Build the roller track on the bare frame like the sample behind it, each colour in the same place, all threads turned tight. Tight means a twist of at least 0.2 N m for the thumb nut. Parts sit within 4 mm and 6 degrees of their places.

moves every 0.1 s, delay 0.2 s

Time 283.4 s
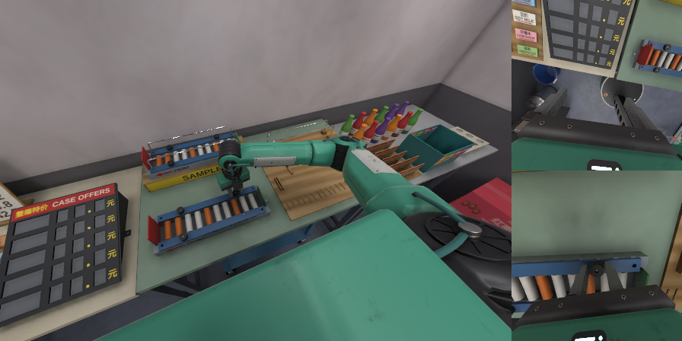C550 R476649344499600501576500565032e570596349 L373581262501600499593500537110e348534173 E478550

R501499500501442500500
R501499499501442500500
R502499500500443500500
R502499500500443499500
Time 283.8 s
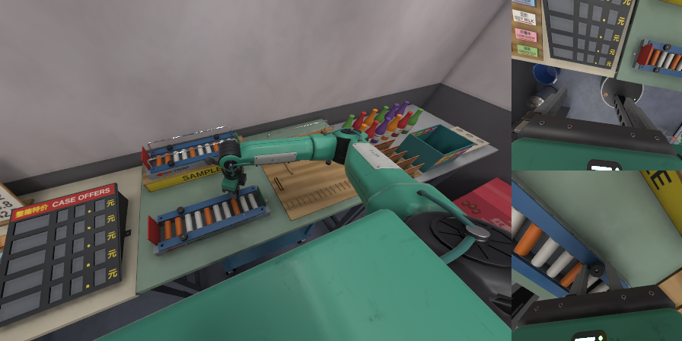C550 R476649344499600501503499600032e570591351 L373581262501600499593500537110e348534173 E478550

R501500500501443499500
R501499499501442500500
R501499499500442500500
R501499500500443500500
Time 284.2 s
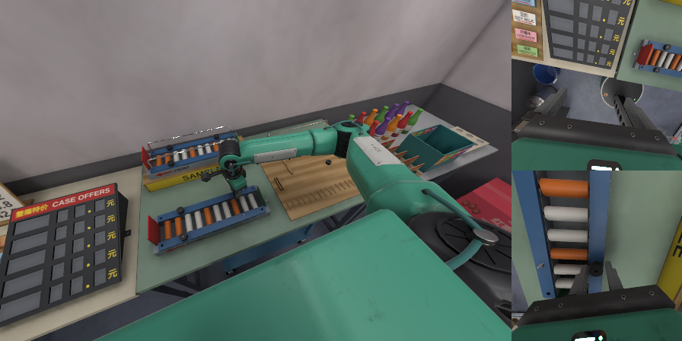C550 R476649344499600501428498570032e569585353 L373581262501600499593500537110e348534172 E478550

R501500499501443500500
R502499499501442500500
R502499499501443499500
R501499500501443499500
